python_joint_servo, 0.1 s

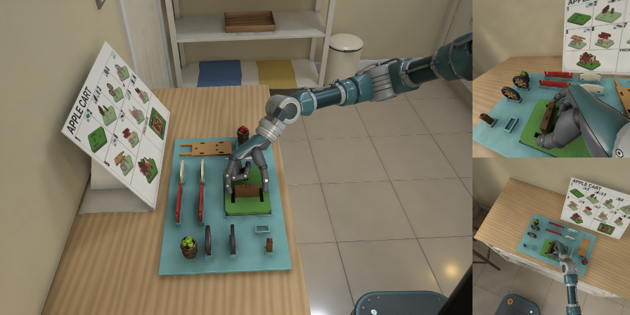R joints 28 44 -35 93 73 -43 31, 584 -113 47, -5 70 -72, 100 4 -2, 49, tips 15 2 125, 15 91 125, 6 43 72, -10 40 64, -22 40 56. Torso joints 749. Base. Camera 596 551 750, 1 -74 -67, -100 0 -2
arm.servo_j([0.488, 0.759, -0.610, 1.618, 1.269, -0.759, 0.543])
arm.gripper.move(0.049)
arm.move_thumb(0.015, 0.002, 0.125)
arm.move_index(0.015, 0.091, 0.125)
arm.move_middle(0.006, 0.043, 0.072)
arm.move_ring(-0.010, 0.040, 0.064)
arm.move_little(-0.022, 0.040, 0.056)
torso.move(0.749)
base.move(0.000, 0.000, 0.000)

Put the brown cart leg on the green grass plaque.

arm.servo_j([0.504, 0.771, -0.604, 1.645, 1.261, -0.783, 0.577])
arm.gripper.move(0.050)
arm.move_middle(0.006, 0.044, 0.074)
arm.move_ring(-0.010, 0.040, 0.066)
arm.move_little(-0.022, 0.041, 0.057)
